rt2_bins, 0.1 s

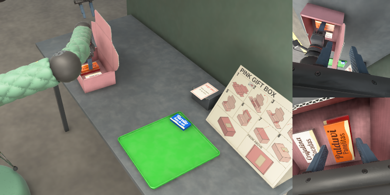R 790 88 50, 0 0 -100, -1 100 0, 64. L 873 248 248, 1 -51 -86, 100 2 0, 40. Base. Camera 438 -1348 1077, 33 67 -66, 90 -45 -1

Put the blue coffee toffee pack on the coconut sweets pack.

0 126 123 148 128 128 128 108 128 128 128 128 128 128 163 128 128 128
